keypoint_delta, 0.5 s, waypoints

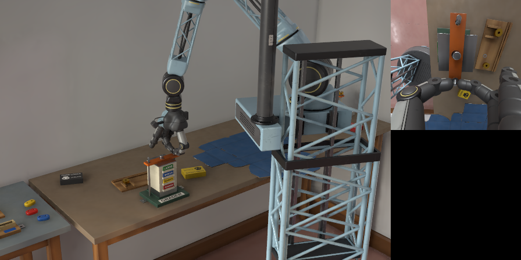R -84 914 2016, -1 100 0, -61 0 79, 7, tips 0 -18 158, 30 108 170, 0 13 160, -30 106 172. Base. Camera 1078, 0 38 93, 100 0 0

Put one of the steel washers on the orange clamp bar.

R500505500495499506504499494t500501499i500501499m500498499r500502498 B500500500
